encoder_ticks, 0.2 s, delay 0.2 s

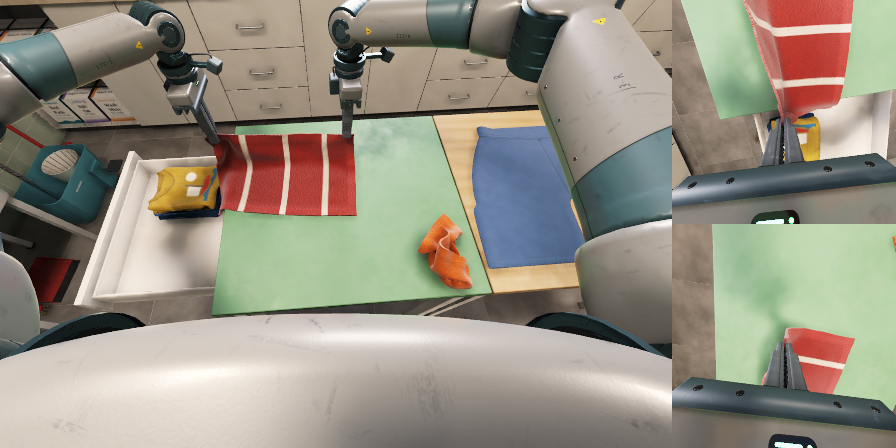R joints 91 11 -107 72 -80 77 -35, 677 -29 932, -7 0 -100, -100 -7 7, 3. L joints 82 46 -89 86 -93 87 -47, 653 336 935, -7 -1 -100, -100 -6 7, 3. Torso joints 763. Base. Head 0 63. Camera 120 2 1467, 45 0 -89, 0 -100 0
3087,2178,832,2867,1136,2921,1647,3,2976,2573,1038,3024,990,3041,1516,3,763,0,0,2048,2048,2766

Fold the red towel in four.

3129,2219,836,2988,1125,2918,1729,3,3009,2617,1036,3131,999,3054,1582,4,764,0,0,2048,2048,2766
